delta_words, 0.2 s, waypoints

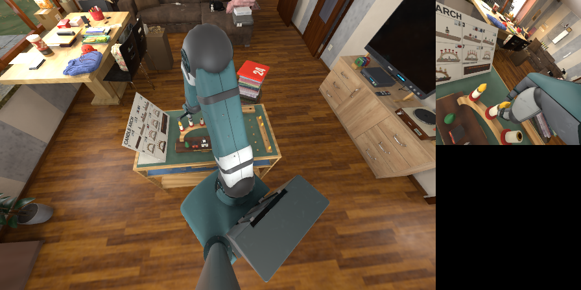R -166 671 566, 0 100 0, -44 0 90, 6, tips 16 32 125, 16 61 126, 6 45 70. Base. Camera 1709, 0 87 50, 100 0 0

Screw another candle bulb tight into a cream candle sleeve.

R right 0 tipaway 0 open 4t499498499i501504500m500500500 B500500500
